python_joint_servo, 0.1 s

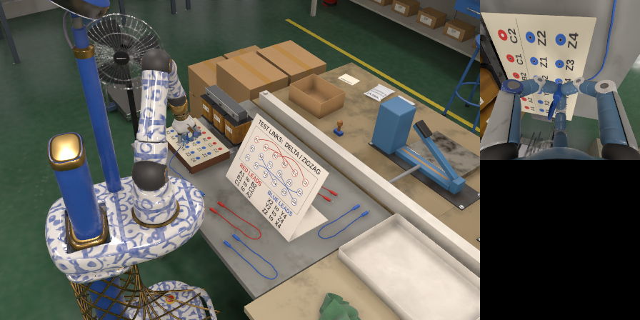R joints -67 33 0 115 -10 23 -94, 259 416 110, 14 13 -98, -98 19 -11, 8, tips 0 -13 132, 9 5 131, -10 7 132. Torso joints 586. Base. Camera -17 -1140 1359, 23 72 -65, 95 -30 1
arm.servo_j([-1.169, 0.570, -0.007, 2.002, -0.179, 0.402, -1.639])
arm.gripper.move(0.008)
arm.move_thumb(0.000, -0.013, 0.132)
arm.move_index(0.009, 0.005, 0.131)
arm.move_middle(-0.010, 0.007, 0.132)
torso.move(0.586)
base.move(0.000, 0.000, 0.000)

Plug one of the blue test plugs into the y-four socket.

arm.servo_j([-1.243, 0.638, -0.062, 1.942, -0.183, 0.342, -1.526])
arm.gripper.move(0.000)
arm.move_thumb(0.000, -0.008, 0.129)
arm.move_index(0.005, 0.002, 0.128)
arm.move_middle(-0.005, 0.002, 0.128)
